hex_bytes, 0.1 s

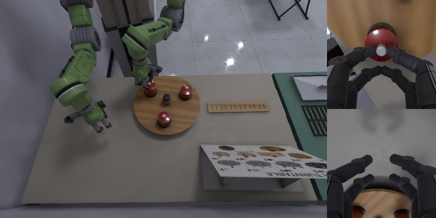R -278 627 241, 0 100 0, -51 0 86, 26, tips 18 -21 147, 18 21 147, -18 21 147, -18 -21 147. L -107 637 448, 0 100 0, -33 0 -94, 10, tips 19 12 146, 18 -14 146, -18 -5 143, -18 6 143. Base. Camera 774, -3 90 43, 100 3 0

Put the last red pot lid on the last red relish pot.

800800800800800800CAC8008008008008008008008008008008008007F67FD81F800800800FFF800800800800800800800800800800800800800800800
